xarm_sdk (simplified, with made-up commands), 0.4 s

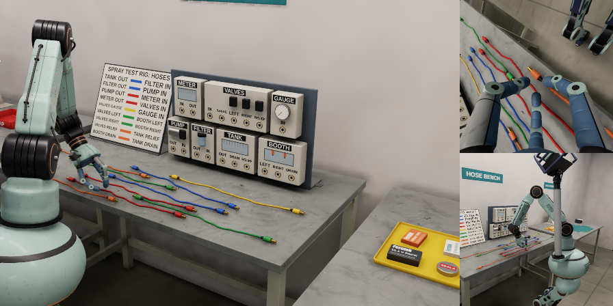R 299 102 54, -2 -63 -77, 1 77 -63, 25, tips 0 -21 146, 18 10 146, -18 10 147. Base. Camera -787 -1092 748, 79 50 -35, 53 -85 1
arm.set_servo_cartesian([298.8, 101.5, 53.9, -140.6, -0.4, 178.7])
arm.set_gripper_position(150)
arm.move_thumb(0.0, -20.6, 146.4)
arm.move_index(18.0, 10.0, 146.5)
arm.move_middle(-17.8, 10.0, 146.5)
base.move(0.0, 0.0, 0.0)

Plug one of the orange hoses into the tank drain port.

arm.set_servo_cartesian([300.1, 79.5, 42.2, -132.4, -0.1, 177.8])
arm.set_gripper_position(151)
arm.move_thumb(0.0, -21.0, 146.7)
arm.move_index(18.1, 10.0, 147.1)
arm.move_middle(-17.9, 9.9, 147.1)
base.move(-0.1, -0.3, 0.0)
